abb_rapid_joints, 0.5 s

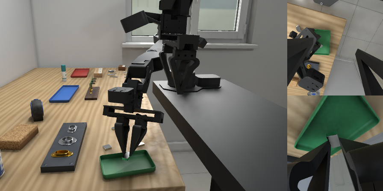R joints 60 54 49 3 49 -1, 386 111 40, 20 43 -88, -87 49 4, 14. L joints 54 6 91 -2 84 51, 292 161 216, 3 2 -100, 6 100 2, 66. Camera 435 616 338, -16 -94 -30, -99 16 2
T_ROB_R: MoveAbsJ [60.1,54.2,49.0,2.9,48.7,-1.5], vmax, fine, tool0;
T_ROB_R: g_MoveTo 13.9;
T_ROB_L: MoveAbsJ [54.2,5.7,90.5,-2.1,83.9,51.0], vmax, fine, tool0;
T_ROB_L: g_MoveTo 66.0;

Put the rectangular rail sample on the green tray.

T_ROB_R: MoveAbsJ [60.1,56.3,48.4,3.1,47.3,-2.1], vmax, fine, tool0;
T_ROB_R: g_MoveTo 3.9;
